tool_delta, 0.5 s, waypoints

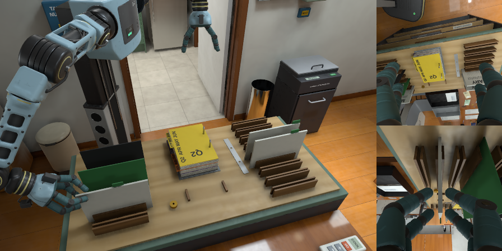R -325 618 409, 68 71 18, -26 0 97, 17, tips 19 -17 131, 19 16 131, -19 17 131, -19 -16 131. L 41 396 937, 1 97 -23, 100 0 6, 112, tips 19 66 131, 19 -66 131, -19 -66 131, -19 66 131. Base. Camera 768, -1 65 76, 100 2 0

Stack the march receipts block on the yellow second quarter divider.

R500500512500500500492t500505500i500496500m500496500r500505500 L500500500 B500500500
